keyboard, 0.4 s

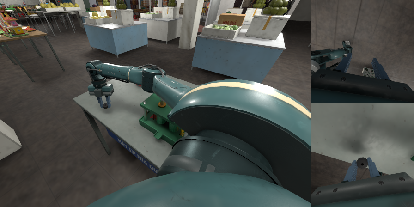R -277 444 493, 0 99 -15, 100 0 -2, 31. L -441 233 -237, 0 100 -1, -82 0 57, 60. Base. Head -54 41. Camera 1310, 0 66 75, 100 0 0

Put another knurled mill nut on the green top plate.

R> d53 r94 s14 q5 x30
